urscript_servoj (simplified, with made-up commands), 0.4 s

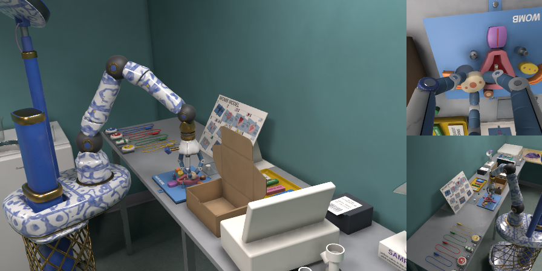R joints 37 22 -19 110 9 50 -99, 318 -334 966, 0 0 -100, 77 63 0, 32, tips 0 -23 146, 22 12 146, -20 12 146. Torso joints 539. Base. Camera -632 -1475 1657, 63 70 -34, 73 -68 -5
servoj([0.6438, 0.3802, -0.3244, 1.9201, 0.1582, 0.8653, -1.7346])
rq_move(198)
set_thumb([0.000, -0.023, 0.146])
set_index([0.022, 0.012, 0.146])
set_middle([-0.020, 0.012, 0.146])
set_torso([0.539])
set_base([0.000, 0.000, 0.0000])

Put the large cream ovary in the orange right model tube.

servoj([0.6940, 0.4461, -0.3188, 1.8795, 0.1843, 0.8346, -1.7830])
rq_move(224)
set_thumb([0.000, -0.016, 0.143])
set_index([0.012, 0.007, 0.142])
set_middle([-0.010, 0.006, 0.141])
set_base([0.000, 0.000, -0.0001])
